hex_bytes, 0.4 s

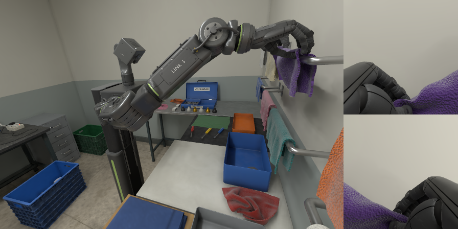R 295 34 402, 72 69 -7, 66 -71 -27, 5, tips 13 32 103, 18 48 105, 4 51 105, -11 51 101, -23 45 92. L 353 32 550, 57 69 -46, -65 71 26, 2, tips 13 -34 103, 17 -49 106, 3 -49 105, -10 -50 101, -23 -44 92. Base. Camera 1447, -4 38 93, 100 9 0

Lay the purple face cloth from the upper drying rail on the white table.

80C7FC7D8800800800FFF8008008008008008008008008008008008008008008008087F97D2800800800FFB800800800800800800800800800800800800800800800800800800
